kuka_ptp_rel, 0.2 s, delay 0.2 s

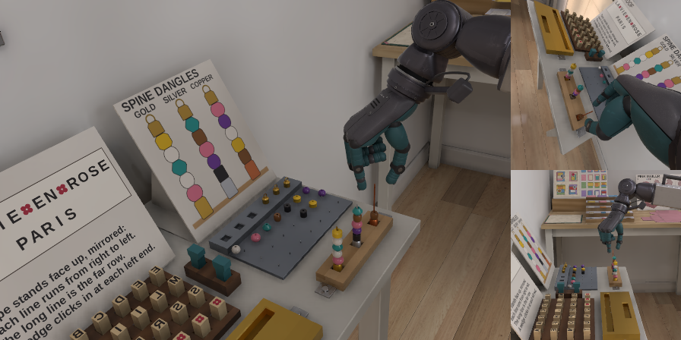R joints -10 98 100 26 -80 -52, 637 198 898, -8 -6 -100, 46 88 -9, 12, tips 15 26 122, 15 70 123, 6 35 84, -9 30 76, -18 31 68. Torso joints 528. Base. Camera 186 635 1300, 76 -39 -51, -51 -85 -11

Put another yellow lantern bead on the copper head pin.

PTP_REL {A1 0.00, A2 0.08, A3 0.0, A4 -0.01, A5 -0.07, A6 0.04}
GRIP(12.5)
